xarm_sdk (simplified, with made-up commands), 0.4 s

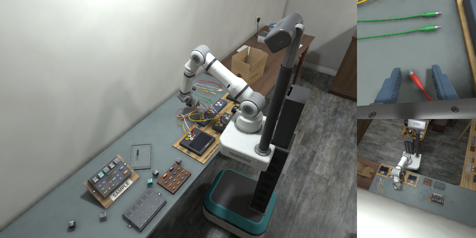R 521 -191 56, -7 -67 -74, -100 9 1, 44. Base. Camera -178 1125 1279, 40 -61 -68, -85 -52 -4
arm.set_servo_cartesian([521.0, -191.4, 55.9, 179.4, -42.3, -94.9])
arm.set_gripper_position(344)
base.move(0.0, 0.0, 0.0)

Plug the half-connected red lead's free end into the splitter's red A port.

arm.set_servo_cartesian([522.1, -193.4, 41.6, 180.0, -42.2, -94.8])
arm.set_gripper_position(238)
base.move(0.1, 0.0, 0.0)
